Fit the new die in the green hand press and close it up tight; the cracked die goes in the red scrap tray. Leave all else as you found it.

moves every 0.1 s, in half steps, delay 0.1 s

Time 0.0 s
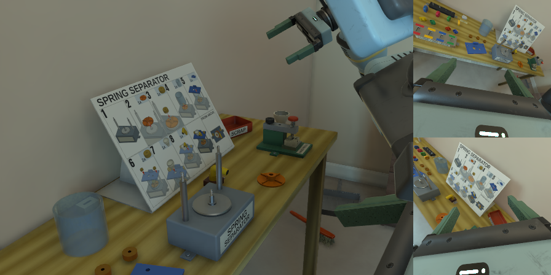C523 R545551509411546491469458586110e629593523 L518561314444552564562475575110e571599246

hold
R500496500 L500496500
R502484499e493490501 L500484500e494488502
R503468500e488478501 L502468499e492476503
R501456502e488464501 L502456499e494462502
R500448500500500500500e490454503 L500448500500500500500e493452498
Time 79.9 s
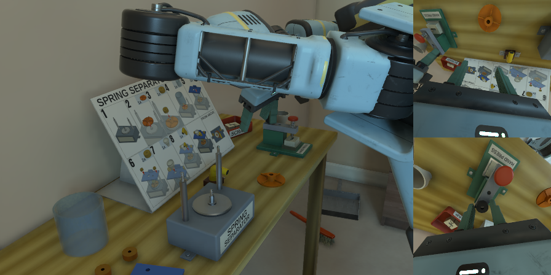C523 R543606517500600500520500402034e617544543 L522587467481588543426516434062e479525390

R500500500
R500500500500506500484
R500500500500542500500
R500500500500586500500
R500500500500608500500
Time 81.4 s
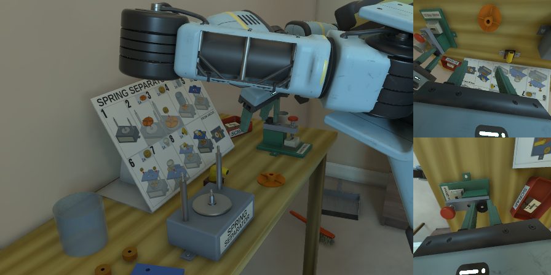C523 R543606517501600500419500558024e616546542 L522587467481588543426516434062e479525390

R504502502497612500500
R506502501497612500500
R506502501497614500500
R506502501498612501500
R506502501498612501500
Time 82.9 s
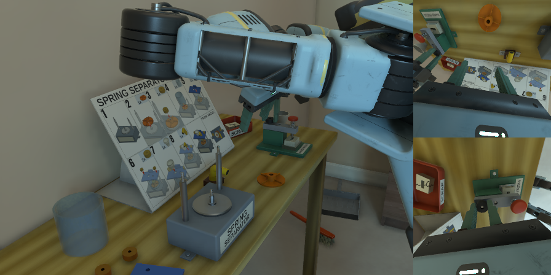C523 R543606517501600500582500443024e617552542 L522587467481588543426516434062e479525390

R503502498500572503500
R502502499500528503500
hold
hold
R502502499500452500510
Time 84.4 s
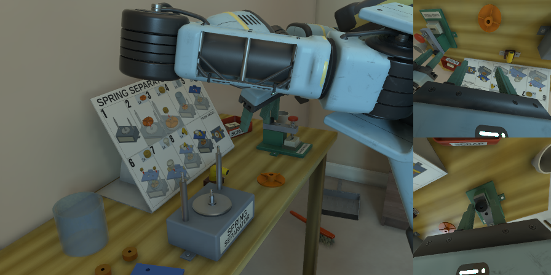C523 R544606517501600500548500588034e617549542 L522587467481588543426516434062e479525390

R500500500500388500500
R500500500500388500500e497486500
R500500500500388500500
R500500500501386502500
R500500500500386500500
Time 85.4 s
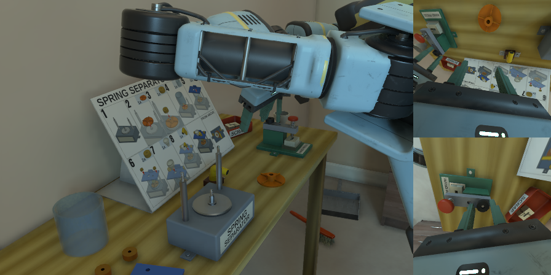C523 R543606517500600500400501499034e617546542 L522587467481588543426516434062e479525390

R500500500500386500500
R500500500500388500500e498488501
R500500500502388499500
R500500500503388500500
R499500498500388500500
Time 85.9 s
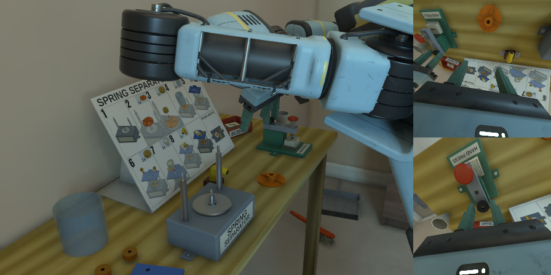C523 R543606517500600501451501413034e616544543 L522587467481588543426516434062e479525390

R500500500500388500500
R500500500500394500500
R500500500500434500500
R500500500500476500500
hold
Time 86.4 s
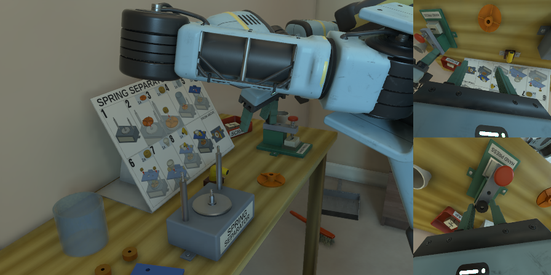C523 R543606517500600500520500402034e617544543 L522587467481588543426516434062e479525390

hold
R500500500500548500484
R500500500500594500500
R500502500500610500500e499500498
R500502500498612501500
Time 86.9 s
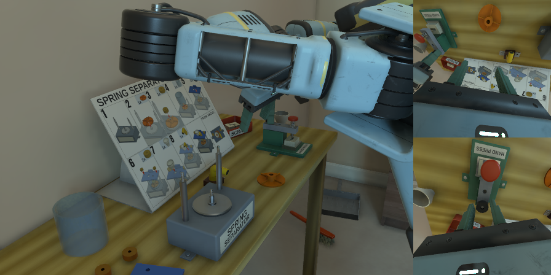C523 R544606517500600501467501406034e617544543 L522587467481588543426516434062e479525390

R500500500498612501500
R501502502497614500500
R501502502497614500500
R501502502498612501491
R501502502498612501500e504500502
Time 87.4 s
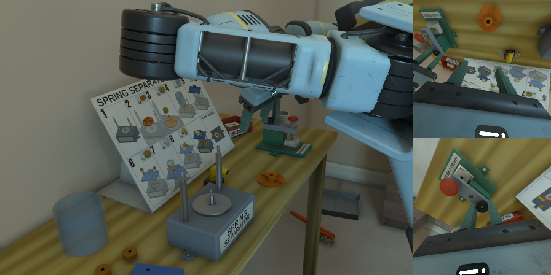C523 R543606517500600501402501481026e616546542 L522587467481588543426516434062e479525390

R501502502497612502500
R502502503497614502500
R504502502497614502500
R504502502500612503500
R504502502500612503500
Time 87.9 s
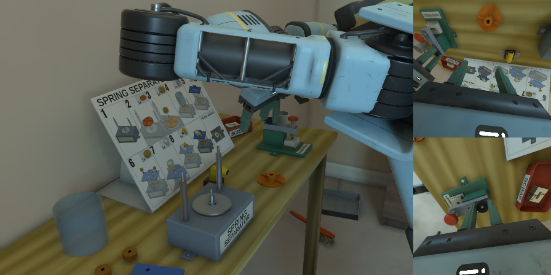C523 R543606517501600500434500575026e616547542 L522587467481588543426516434062e479525390

R504502502500612503500
R506502501500614503500e508504504
R506502501498612501500
R506502501498612501500
R506502501498614501500
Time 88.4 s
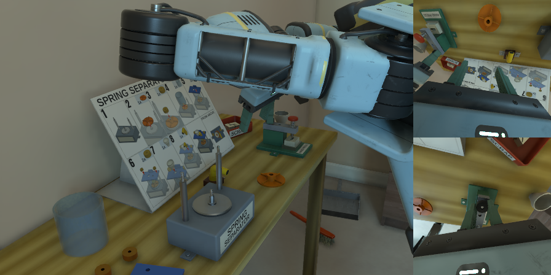C523 R543606517500600500532500595026e617548542 L522587467481588543426516434062e479525390

R504502499498612501500
R504502499498614501500
R504502499498612501500
R504502499498612501500e506506501
R504502499498614501500
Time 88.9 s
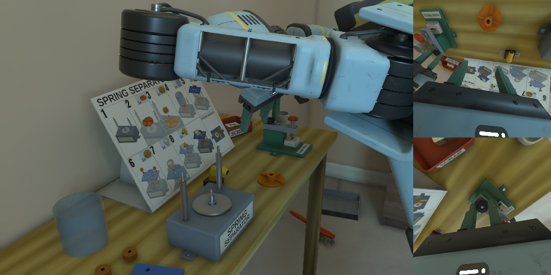C523 R543606517500600501598499520026e617551542 L522587467481588543426516434062e479525390

R503502498497612502500
R503502498497612502500
R503502498500612503500
R503502498500604503500
R502502499500566503500e505504503
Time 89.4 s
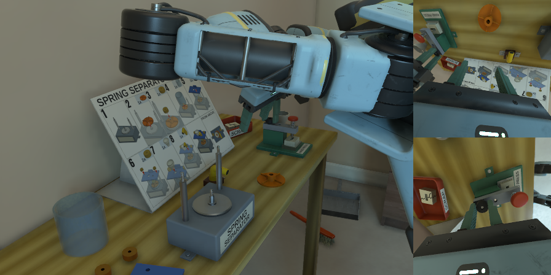C523 R543606517501600500569500427026e617553541 L522587467481588543426516434062e479525390

R502502499500526503500
hold
hold
R502502499500452503510
R502502499500406503508
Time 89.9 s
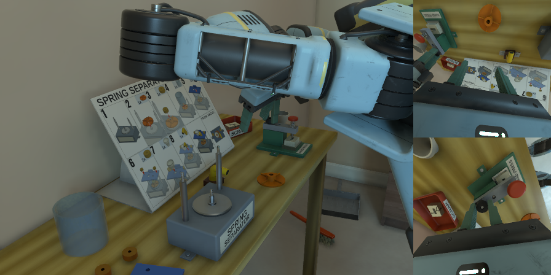C523 R543606517501600500569499428027e617553542 L522587467481588543426516434062e479525390

R502502499498386504500
R500500500497386502500
R500500500498388501500
R500500500500388500500
R500500500500388500500
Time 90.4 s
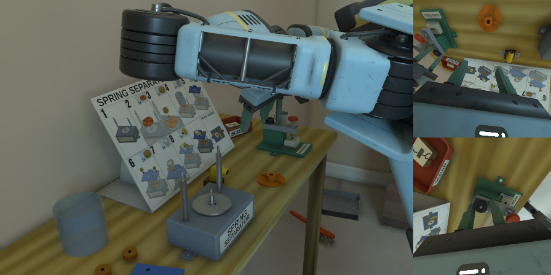C523 R544607517501600499597499523034e617551542 L522587467481588543426516434062e479525390

R500500500500394500500e497486500
R500500500498432501500
R500500500500474500500
hold
hold
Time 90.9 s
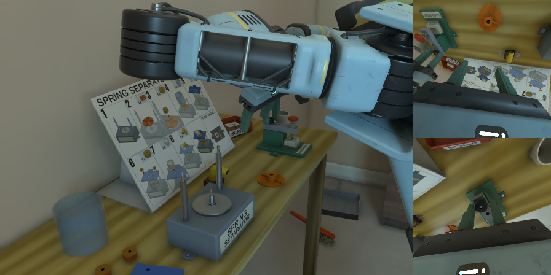C523 R544607517502600499573500568034e617550542 L522587467481588543426516434062e479525390

R500498500500538500484
R500498500500576500500
R500500500500590500500
R502502503502592499500
R502502503500592497500
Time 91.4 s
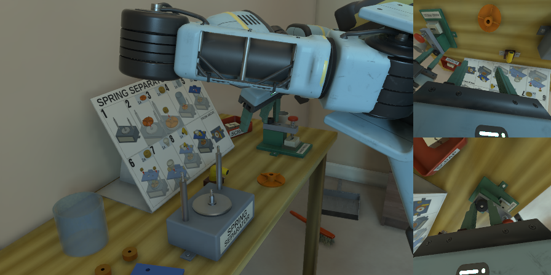C523 R543607517500600499599500514025e617551542 L522587467481588543426516434062e479525390

R504502502500592497500
R504502502502592496500
R505502503502590496500e497500500
R505502503501570494500
R502500499500470500500
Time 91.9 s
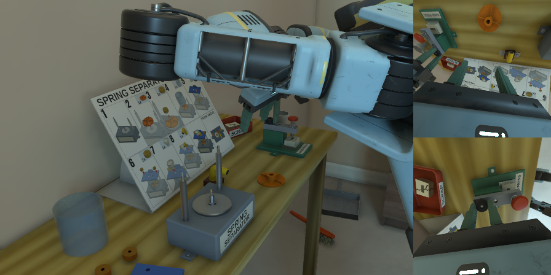C523 R543607517500600499582499443025e617552542 L522587467481588543426516434062e479525390

hold
hold
hold
hold
R502500499498512501490
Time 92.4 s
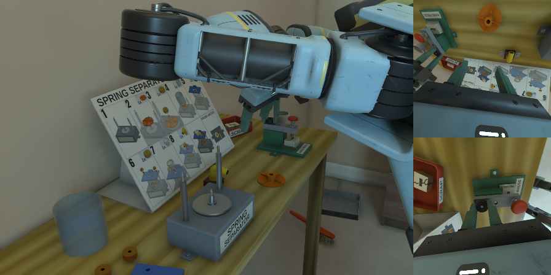C523 R543607517500600499593499462024e617552542 L522587467481588543426516434062e479525390

R502500499498526501500
R502500499500538500500
R502500499500538500500
R502500499500526500500
hold
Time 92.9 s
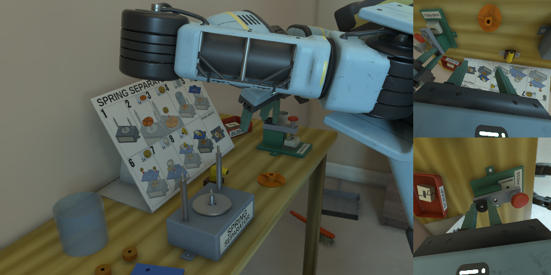C523 R543607517500600499582500442024e617553542 L522587467481588543426516434062e479525390

hold
R502500499500506500518
hold
hold
hold
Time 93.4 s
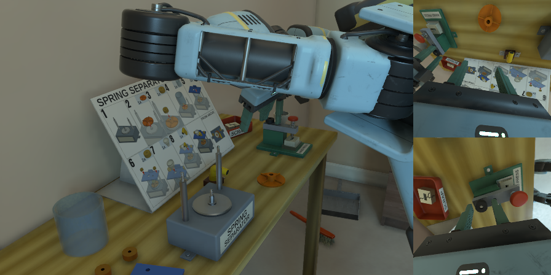C523 R543607517500600499580500440042e617553542 L522587467481588543426516434062e479525390

R498496501500502500513
R500482500
R500464500
R507444505
R515428513498498501535
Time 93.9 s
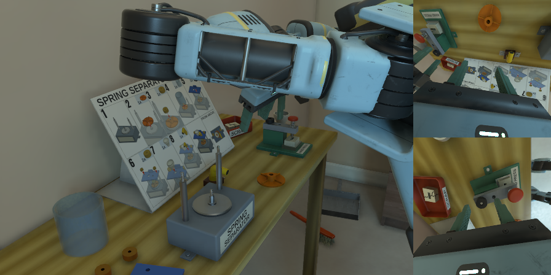C523 R544599517500600499579500439055e617549542 L522587467481588543426516434062e479525390

R529426528
R544436540500500500500
R546446543
R541456536
R531468527
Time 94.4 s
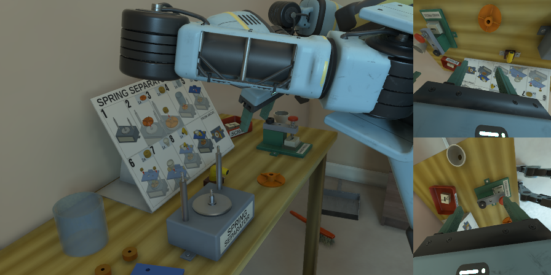C523 R554583527499600499580500440090e628542547 L522587467481588543426516434062e479525390

R520480520
R510490510
hold
R500500500
hold
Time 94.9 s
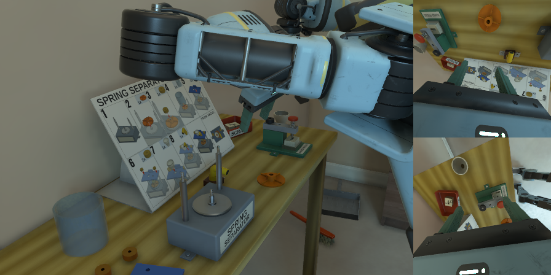C523 R556580529499600499580500440090e631541548 L522587467481588543426516434062e479525390

hold
hold
hold
hold
hold
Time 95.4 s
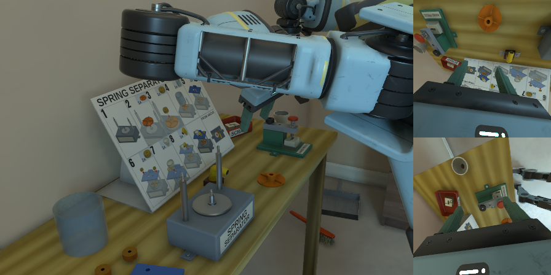C523 R556580529499600499580500440090e631541548 L522587467481588543426516434062e479525390

hold
hold
hold
hold
hold
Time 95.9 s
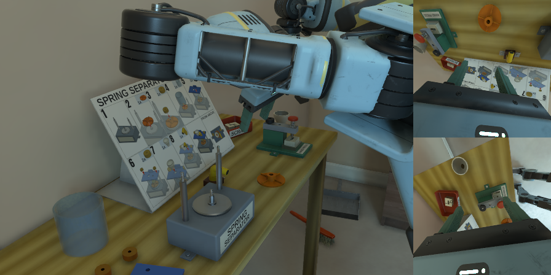C523 R556580529499600499580500440090e631541548 L522587467481588543426516434062e479525390

done
